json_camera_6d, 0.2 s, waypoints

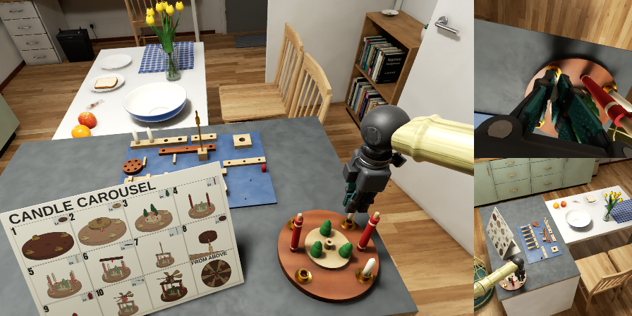R 289 111 720, 3 73 68, 0 68 -73, 8. Base. Camera 698, -4 -73 -69
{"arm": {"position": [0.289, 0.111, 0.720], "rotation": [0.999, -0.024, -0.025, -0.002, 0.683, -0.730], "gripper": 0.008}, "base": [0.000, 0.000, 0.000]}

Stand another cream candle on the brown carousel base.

{"arm": {"position": [0.288, 0.115, 0.724], "rotation": [0.999, -0.024, -0.025, -0.002, 0.683, -0.730], "gripper": 0.006}, "base": [0.000, 0.000, 0.000]}
